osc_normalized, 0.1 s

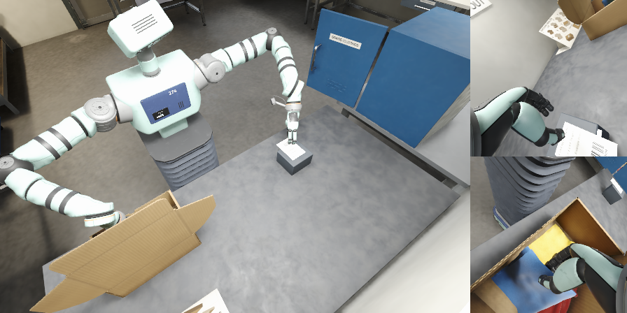R 394 -354 108, 2 -47 -88, -2 88 -47, 2, tips 13 34 103, 17 48 105, 4 48 105. L 426 369 172, 7 -5 -100, -85 52 -9, 35, tips 13 -16 104, 18 -63 105, 3 -63 105. Base. Camera 884 -138 925, -54 28 -79, 54 84 -7

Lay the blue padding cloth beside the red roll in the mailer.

[0.004, 0.027, -0.018, 0.000, 0.000, 0.000, 0.99, 0.000, 0.000, 0.000, 0.000, 0.000, 0.000, 0.000, 0.000, 0.000, 0.000, 0.000, 0.000, 0.000, 0.000, 0.000, 0.13, 0.000, 0.000, 0.000, 0.000, 0.000, 0.000, 0.000, 0.000, 0.000, 0.000, 0.000, 0.000]
